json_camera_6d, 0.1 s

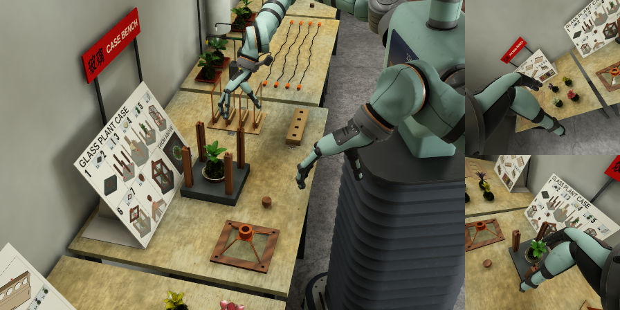R 26 -126 1416, 26 92 30, -95 30 -9, 81, tips 13 -11 103, 18 88 105, 3 90 106. L 167 39 855, 2 79 61, 100 -7 5, 81, tips 13 10 103, 18 -89 104, 3 -89 105. Base. Camera 1007, -2 -79 -61
{"right": {"position": [0.026, -0.126, 1.416], "rotation": [0.174, 0.265, -0.948, -0.949, 0.302, -0.090], "gripper": 0.081, "thumb": [0.013, -0.011, 0.103], "index": [0.018, 0.088, 0.105], "middle": [0.003, 0.090, 0.106]}, "left": {"position": [0.167, 0.039, 0.855], "rotation": [-0.080, -0.608, 0.790, 0.996, -0.068, 0.049], "gripper": 0.081, "thumb": [0.013, 0.010, 0.103], "index": [0.018, -0.089, 0.104], "middle": [0.003, -0.089, 0.105]}, "base": [0.000, 0.000, 0.000]}

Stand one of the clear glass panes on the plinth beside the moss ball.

{"right": {"position": [0.002, -0.165, 1.434], "rotation": [0.150, 0.468, -0.871, -0.981, 0.183, -0.071], "gripper": 0.081, "thumb": [0.013, -0.011, 0.104], "index": [0.018, 0.089, 0.105], "middle": [0.003, 0.090, 0.106]}, "left": {"position": [0.167, 0.039, 0.855], "rotation": [-0.080, -0.608, 0.790, 0.997, -0.068, 0.049], "gripper": 0.081, "thumb": [0.013, 0.010, 0.103], "index": [0.018, -0.089, 0.104], "middle": [0.003, -0.089, 0.105]}, "base": [0.000, 0.000, 0.000]}
